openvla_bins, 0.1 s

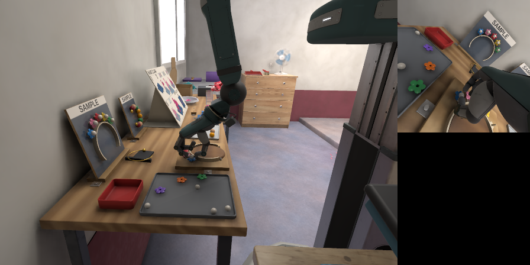R -23 79 676, -4 94 34, -100 -5 4, 7, tips 17 31 106, 18 63 108, 6 43 74. Base. Camera 327, 1 -94 -34

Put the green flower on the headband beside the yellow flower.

128 124 126 128 128 128 44 128 125 128 128 131 128 128 128 128 128 128 128
